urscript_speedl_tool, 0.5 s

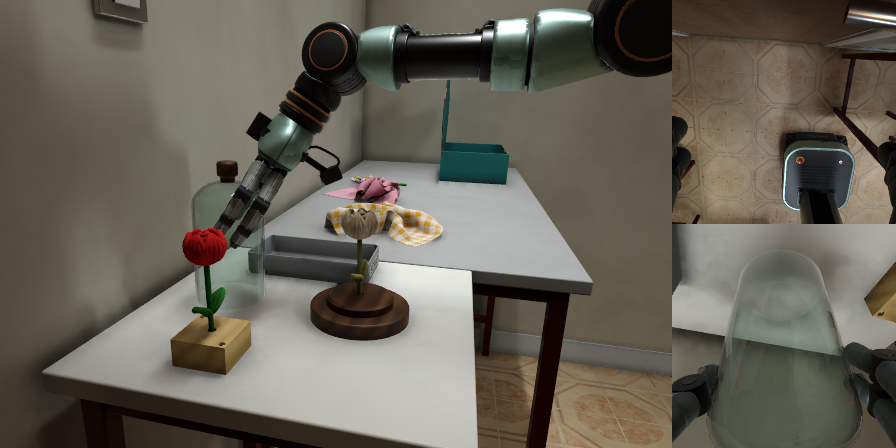R -126 160 590, -54 84 -6, 11 0 -99, 83, tips 0 -51 145, 12 49 147, -12 50 147. L -254 30 67, 0 100 0, 23 0 97, 126, tips 0 75 145, 12 -74 147, -12 -74 147. Camera 1073, 0 27 96, 100 -2 0

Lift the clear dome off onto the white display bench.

speedl(in_tool([0.009, 0.000, 0.011, -0.01, 0.00, 0.00]), a=5) # right
rq_move(115) # right
set_thumb([0.000, -0.030, 0.003]) # right
set_index([0.000, 0.025, 0.003]) # right
set_middle([0.000, 0.024, 0.003]) # right
speedl(in_tool([0.000, 0.000, 0.000, 0.00, 0.00, 0.00]), a=5) # left
rq_move(0) # left
set_thumb([0.000, 0.000, 0.000]) # left
set_index([0.000, 0.000, 0.000]) # left
set_middle([0.000, 0.000, 0.000]) # left
